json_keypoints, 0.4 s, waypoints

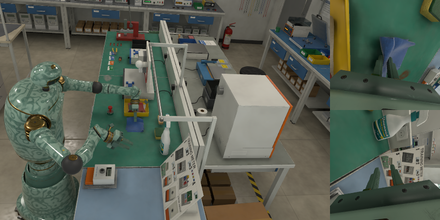R 576 -200 969, 87 0 -50, 50 -2 87, 30. L 630 224 828, 2 -48 -88, -2 -88 48, 13. Base. Camera 533 -1404 2107, 15 80 -58, 99 -12 9
{"right": {"points": [471.6, -200.4, 1029.4, 563.1, -199.4, 947.8, 588.1, -200.4, 991.1]}, "left": {"points": [627.7, 281.4, 932.6, 629.7, 209.2, 835.4, 630.4, 237.9, 819.6]}, "base": [0.0, 0.0, 0.000]}

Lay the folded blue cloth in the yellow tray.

{"right": {"points": [471.6, -200.5, 1029.4, 563.1, -199.5, 947.8, 588.1, -200.5, 991.1]}, "left": {"points": [628.3, 303.0, 935.7, 630.4, 230.8, 838.5, 631.1, 259.5, 822.7]}}
